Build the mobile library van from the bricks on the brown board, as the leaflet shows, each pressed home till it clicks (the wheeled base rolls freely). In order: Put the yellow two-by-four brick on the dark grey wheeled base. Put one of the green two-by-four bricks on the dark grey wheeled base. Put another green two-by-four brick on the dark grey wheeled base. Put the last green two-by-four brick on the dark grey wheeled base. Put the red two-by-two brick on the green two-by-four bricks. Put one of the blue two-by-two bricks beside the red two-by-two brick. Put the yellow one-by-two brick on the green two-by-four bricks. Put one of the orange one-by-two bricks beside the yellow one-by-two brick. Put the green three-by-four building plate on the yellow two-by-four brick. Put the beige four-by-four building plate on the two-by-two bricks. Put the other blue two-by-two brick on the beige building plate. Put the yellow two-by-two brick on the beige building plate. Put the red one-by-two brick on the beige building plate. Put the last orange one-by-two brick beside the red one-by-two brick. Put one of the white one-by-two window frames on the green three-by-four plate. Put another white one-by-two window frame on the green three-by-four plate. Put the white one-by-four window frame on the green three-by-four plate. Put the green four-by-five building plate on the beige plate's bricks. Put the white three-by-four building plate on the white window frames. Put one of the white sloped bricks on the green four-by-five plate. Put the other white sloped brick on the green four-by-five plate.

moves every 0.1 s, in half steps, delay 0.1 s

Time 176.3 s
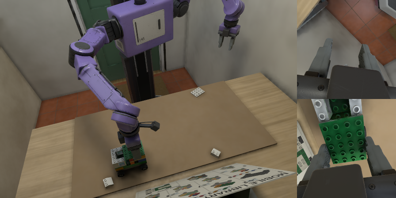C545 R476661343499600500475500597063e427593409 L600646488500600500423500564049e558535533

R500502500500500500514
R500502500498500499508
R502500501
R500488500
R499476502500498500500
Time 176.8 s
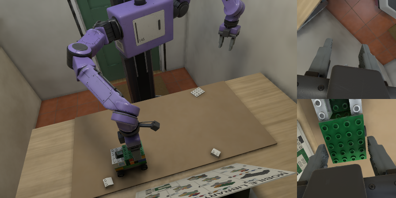C545 R476660343500600500475500597071e426592409 L600646488500600500423500564049e558535534

R506470509500494500500
R518474524501488498509
R536486544502476501500
R554494568502462501500
R574500592500448500500e491488503
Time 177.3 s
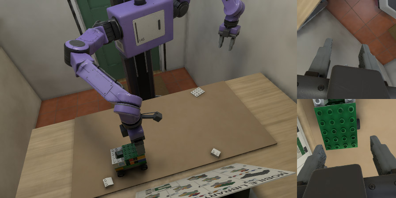C545 R481655349500600500462500592080e424589410 L600646488500600500423500564049e558535533

R588500611500438500500e496492502
R596502621500432500500e510494499
R598502625502430501500e524494499
R600502626503430499500e537494498
R600504626503430499500e549492498
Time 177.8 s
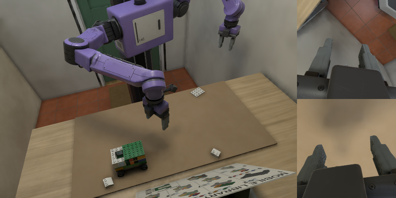C545 R500655373499600499425500566080e425587410 L600646488500600500423500564049e558534533

R600502626501430498500e559496497
R600502626501430498500e567496500
R600502626501430498500e577502502
R600504626502430501500e586504507
R598512625502430501500e591512511
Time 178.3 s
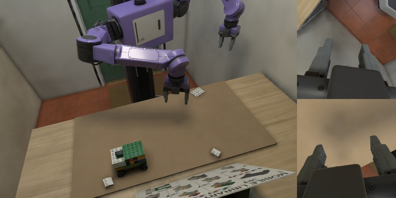C545 R523655401500600500401500516080e439586410 L600646488500600500423500564049e558535533

R598524625500430500500e599522516
R599552623501430498500e605538522
R596578621501432498500e609554530
R586598610501440498500e603566535
R574602592501450498500e588572537
